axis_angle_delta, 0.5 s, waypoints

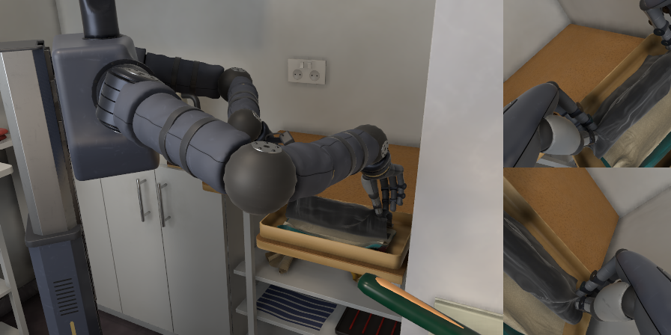R 549 -298 951, 20 -4 -98, 66 75 10, 0, tips 16 40 126, 21 53 126, 4 54 126, -13 47 121, -28 49 109. L 423 -156 951, 13 -8 -99, -92 -38 -9, 0, tips 14 -40 125, 19 -52 126, 4 -53 127, -13 -47 122, -28 -49 110. Base. Camera -18 -1061 1421, 32 87 -37, 93 -35 -3

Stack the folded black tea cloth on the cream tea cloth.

right position: -1.7 -1.7 -3.0; rotation: -0.78 0.26 -0.57 6.1; thumb: 0.2 2.2 -0.9; index: -0.1 -1.3 -0.5; middle: 0.1 -0.7 -0.3; ring: 0.0 0.0 0.0; little: 0.0 0.0 0.0
left position: -1.7 -1.6 -3.0; rotation: -0.92 0.32 -0.22 6.4; thumb: 0.2 -2.2 -0.8; index: 0.0 1.5 -0.6; middle: 0.0 0.7 -0.4; ring: 0.0 0.0 0.0; little: 0.0 0.0 0.0
base: 0.0 0.0 0.0
